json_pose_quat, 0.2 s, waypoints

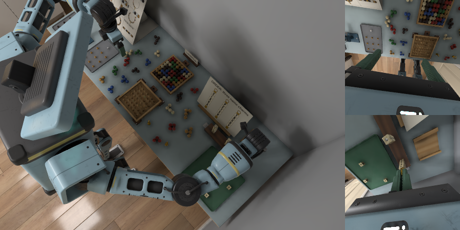R 571 -491 141, 0 -1 -100, 100 -9 0, 3. L 381 193 292, 0 0 -100, 0 -100 0, 110. Base. Camera 215 -527 1310, 17 29 -94, 82 -57 -3
{"right": {"position": [0.571, -0.491, 0.141], "rotation": [0.003, 0.739, 0.673, -0.002], "gripper": 0.003}, "left": {"position": [0.381, 0.193, 0.292], "rotation": [0.000, 1.000, 0.001, 0.000], "gripper": 0.110}, "base": [0.000, 0.000, 0.000]}

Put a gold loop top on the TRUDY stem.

{"right": {"position": [0.571, -0.489, 0.138], "rotation": [0.002, 0.878, 0.478, -0.003], "gripper": 0.000}}
